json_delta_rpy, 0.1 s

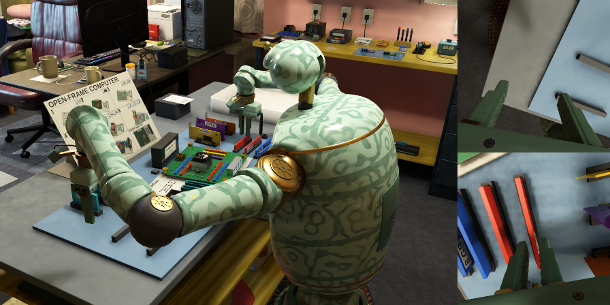R 468 -385 887, -1 0 -100, 100 1 -1, 14. L 442 421 1002, 0 0 -100, 17 -99 0, 63. Base. Camera -240 1085 1595, 42 -80 -44, -88 -47 2

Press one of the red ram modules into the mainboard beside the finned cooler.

{}
